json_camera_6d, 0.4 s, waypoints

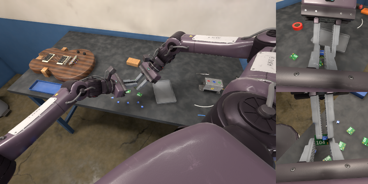R -4 -34 675, -65 66 39, -48 -75 46, 29. L -22 -44 657, 78 -13 61, 48 75 -46, 9. Camera 1491, 0 -61 -79
{"right": {"position": [-0.004, -0.034, 0.675], "rotation": [-0.592, -0.111, -0.799, -0.482, -0.745, 0.461], "gripper": 0.029}, "left": {"position": [-0.022, -0.044, 0.657], "rotation": [0.400, -0.651, -0.645, 0.481, 0.748, -0.457], "gripper": 0.009}}

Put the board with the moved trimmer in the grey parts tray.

{"right": {"position": [-0.003, -0.036, 0.673], "rotation": [-0.587, -0.114, -0.801, -0.482, -0.746, 0.459], "gripper": 0.001}, "left": {"position": [-0.023, -0.044, 0.657], "rotation": [0.410, -0.654, -0.635, 0.484, 0.746, -0.456], "gripper": 0.000}}
